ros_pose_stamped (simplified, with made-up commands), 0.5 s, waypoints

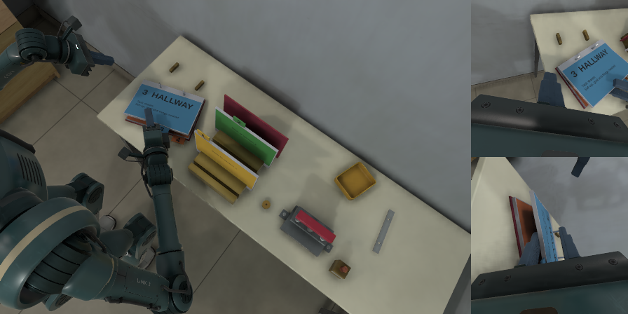R 427 -41 855, 63 74 -22, 25 8 97, 34. L 481 139 923, 62 -33 -71, -47 -89 1, 0. Base. Camera 185 -458 1755, 30 14 -94, 57 -82 6
right_pose: {position: {x: 0.4266, y: -0.0410, z: 0.8549}, orientation: {x: 0.319, y: 0.712, z: 0.600, w: 0.174}}
right_gripper: {position: 0.0338}
left_pose: {position: {x: 0.4813, y: 0.1390, z: 0.9229}, orientation: {x: 0.898, y: -0.220, z: 0.368, w: 0.094}}
left_gripper: {position: 0.0000}
base: {forward: 0.0000, left: 0.0000, turn_left: 0.000}

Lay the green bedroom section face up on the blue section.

right_pose: {position: {x: 0.4145, y: -0.0446, z: 0.8449}, orientation: {x: 0.413, y: 0.765, z: 0.491, w: 0.060}}
right_gripper: {position: 0.0345}
left_pose: {position: {x: 0.4807, y: 0.1384, z: 0.9227}, orientation: {x: 0.898, y: -0.220, z: 0.368, w: 0.094}}
left_gripper: {position: 0.0005}
base: {forward: 0.0000, left: -0.0001, turn_left: 0.000}
